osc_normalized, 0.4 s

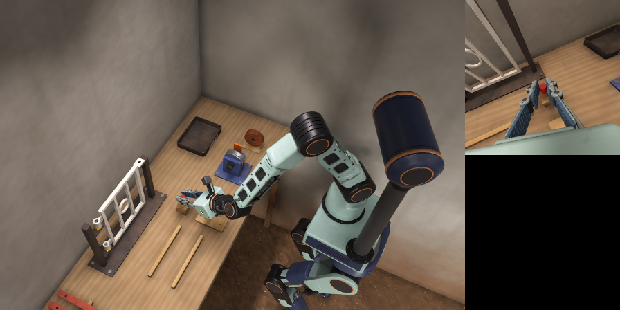R 530 257 97, 82 -9 -57, -11 -99 0, 18. Camera -7 896 1387, 30 -54 -79, -86 -51 3

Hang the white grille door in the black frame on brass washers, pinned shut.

[0.020, 0.012, 0.428, 0.000, 0.000, 0.000, 0.87]
